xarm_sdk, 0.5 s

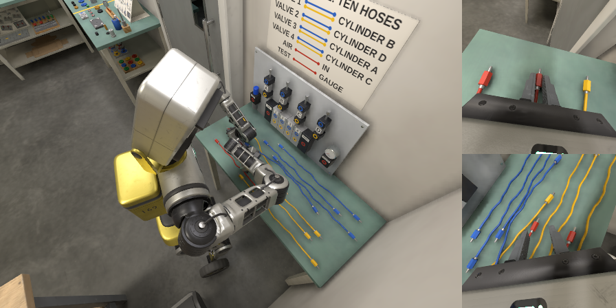R 387 30 67, 55 -43 -72, -62 -78 0, 40. L 342 355 23, -20 76 -62, 97 25 0, 15. Base. Camera 110 -379 986, 16 51 -84, 93 -37 -5
right.set_servo_cartesian([387.3, 29.7, 67.1, -179.9, -44.3, -38.5])
right.set_gripper_position(312)
left.set_servo_cartesian([342.3, 355.1, 23.1, 179.9, -51.9, 104.8])
left.set_gripper_position(112)
base.move(0.0, 0.0, 0.0)

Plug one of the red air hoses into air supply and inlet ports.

right.set_servo_cartesian([413.3, 63.3, 49.2, -180.1, -44.7, -38.3])
right.set_gripper_position(335)
left.set_servo_cartesian([331.5, 397.8, 38.0, 179.9, -51.8, 104.8])
left.set_gripper_position(1)
